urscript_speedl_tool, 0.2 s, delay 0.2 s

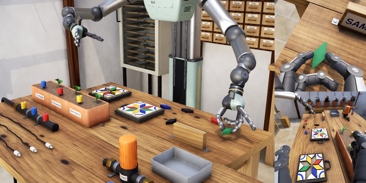R -272 329 1881, 60 32 -73, -76 -7 -65, 126, tips 0 -75 145, 23 74 147, 0 74 147, -23 74 147. L 357 592 1268, -30 77 -56, -88 0 48, 22, tips 0 19 145, 23 -103 128, 0 -21 148, -23 22 98. Base. Camera 646, -1 32 95, 100 2 0

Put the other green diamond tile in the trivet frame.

speedl(in_tool([-0.002, 0.002, -0.001, 0.00, 0.00, 0.00]), a=5) # right
rq_move(0) # right
set_thumb([0.000, 0.000, 0.000]) # right
set_index([0.000, 0.000, 0.000]) # right
set_middle([0.000, 0.000, 0.000]) # right
set_ring([0.000, 0.000, 0.000]) # right
speedl(in_tool([-0.021, 0.238, -0.041, -0.42, 0.00, 0.47]), a=5) # left
rq_move(239) # left
set_thumb([0.000, 0.000, 0.000]) # left
set_index([0.000, 0.000, 0.000]) # left
set_middle([0.000, 0.000, 0.000]) # left
set_ring([0.000, 0.000, 0.000]) # left
set_base([0.000, 0.000, 0.00])
